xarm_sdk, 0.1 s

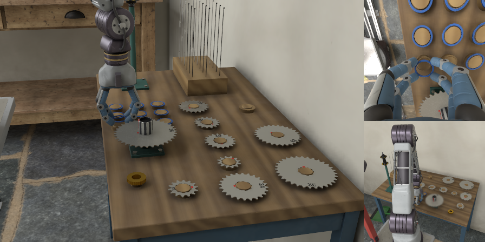R 675 127 37, 0 0 -100, 100 -3 0, 26, tips 19 -21 147, 18 21 147, -18 20 146, -18 -20 146. Base. Camera 598 -937 519, 20 88 -42, 98 -22 1
arm.set_servo_cartesian([674.7, 126.9, 36.8, -179.9, -0.3, 88.3])
arm.set_gripper_position(174)
arm.move_thumb(18.8, -20.9, 146.5)
arm.move_index(18.4, 20.9, 146.7)
arm.move_middle(-18.4, 20.2, 145.7)
arm.move_ring(-18.4, -20.5, 146.5)
base.move(0.0, 0.0, 0.0)

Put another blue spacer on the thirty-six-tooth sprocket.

arm.set_servo_cartesian([686.3, 100.6, 67.8, -179.5, -1.8, 88.3])
arm.set_gripper_position(76)
arm.move_thumb(18.7, -17.5, 145.4)
arm.move_index(18.4, 15.8, 145.2)
arm.move_middle(-18.4, 17.3, 144.7)
arm.move_ring(-18.4, -16.3, 145.2)
base.move(0.0, -0.2, 0.0)
